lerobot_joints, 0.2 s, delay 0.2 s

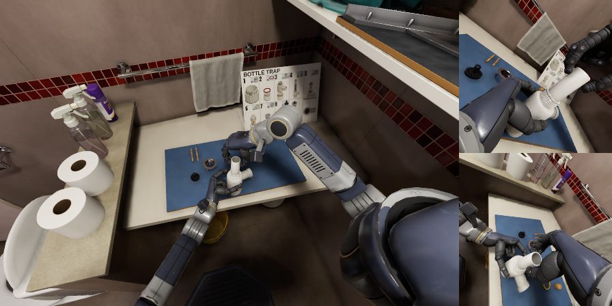R joints 55 47 -72 108 59 -79 -11, 451 -127 1008, -3 2 -100, 65 76 0, 29, tips 15 23 125, 24 67 126, 6 67 125, -10 43 56, -22 42 51. L joints 20 -2 -56 73 -13 12 95, 452 -125 896, 25 -96 -14, -97 -25 0, 51, tips 15 -10 124, 23 -76 126, 6 -77 125, -10 -43 56, -22 -42 51. Torso joints 666. Base. Head -14 52. Camera 106 -19 1520, 60 -15 -79, -24 -97 0
{"right_j1.pos": 55.1, "right_j2.pos": 46.7, "right_j3.pos": -71.8, "right_j4.pos": 108.0, "right_j5.pos": 59.4, "right_j6.pos": -79.4, "right_j7.pos": -11.3, "right_grip.pos": 30, "right_thumb_x.pos": 15.0, "right_thumb_y.pos": 23.1, "right_thumb_z.pos": 124.7, "right_index_x.pos": 23.9, "right_index_y.pos": 67.2, "right_index_z.pos": 125.8, "right_middle_x.pos": 6.0, "right_middle_y.pos": 67.4, "right_middle_z.pos": 125.0, "right_ring_x.pos": -10.0, "right_ring_y.pos": 43.0, "right_ring_z.pos": 55.7, "right_little_x.pos": -21.7, "right_little_y.pos": 41.6, "right_little_z.pos": 50.9, "left_j1.pos": 20.4, "left_j2.pos": -2.4, "left_j3.pos": -55.7, "left_j4.pos": 73.0, "left_j5.pos": -12.6, "left_j6.pos": 12.1, "left_j7.pos": 95.3, "left_grip.pos": 53, "left_thumb_x.pos": 15.1, "left_thumb_y.pos": -10.0, "left_thumb_z.pos": 124.4, "left_index_x.pos": 23.5, "left_index_y.pos": -75.7, "left_index_z.pos": 125.6, "left_middle_x.pos": 6.0, "left_middle_y.pos": -76.7, "left_middle_z.pos": 124.9, "left_ring_x.pos": -10.2, "left_ring_y.pos": -42.8, "left_ring_z.pos": 55.6, "left_little_x.pos": -22.1, "left_little_y.pos": -42.0, "left_little_z.pos": 50.8, "t1.pos": 665.5, "forward.pos": 0.0, "left.pos": 0.0, "turn_left.pos": 0.0, "pan.pos": -14.1, "tilt.pos": 52.0}

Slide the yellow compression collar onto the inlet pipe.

{"right_j1.pos": 52.4, "right_j2.pos": 51.3, "right_j3.pos": -66.9, "right_j4.pos": 103.6, "right_j5.pos": 64.1, "right_j6.pos": -80.8, "right_j7.pos": -13.0, "right_grip.pos": 59, "right_thumb_x.pos": 14.9, "right_thumb_y.pos": 10.5, "right_thumb_z.pos": 123.7, "right_index_x.pos": 23.9, "right_index_y.pos": 83.4, "right_index_z.pos": 124.9, "right_middle_x.pos": 6.0, "right_middle_y.pos": 82.0, "right_middle_z.pos": 125.1, "right_ring_x.pos": -10.0, "right_ring_y.pos": 40.5, "right_ring_z.pos": 63.5, "right_little_x.pos": -20.8, "right_little_y.pos": 39.5, "right_little_z.pos": 57.5, "left_j1.pos": 20.5, "left_j2.pos": -2.4, "left_j3.pos": -55.8, "left_j4.pos": 73.0, "left_j5.pos": -12.5, "left_j6.pos": 12.2, "left_j7.pos": 95.2, "left_grip.pos": 38, "left_thumb_x.pos": 17.4, "left_thumb_y.pos": -46.6, "left_thumb_z.pos": 116.4, "left_index_x.pos": 21.7, "left_index_y.pos": -56.0, "left_index_z.pos": 121.2, "left_middle_x.pos": 5.4, "left_middle_y.pos": -58.0, "left_middle_z.pos": 119.6, "left_ring_x.pos": -10.4, "left_ring_y.pos": -43.0, "left_ring_z.pos": 55.3, "left_little_x.pos": -21.7, "left_little_y.pos": -42.1, "left_little_z.pos": 51.0, "t1.pos": 665.5, "forward.pos": 0.1, "left.pos": 0.1, "turn_left.pos": 0.0, "pan.pos": -13.9, "tilt.pos": 52.0}
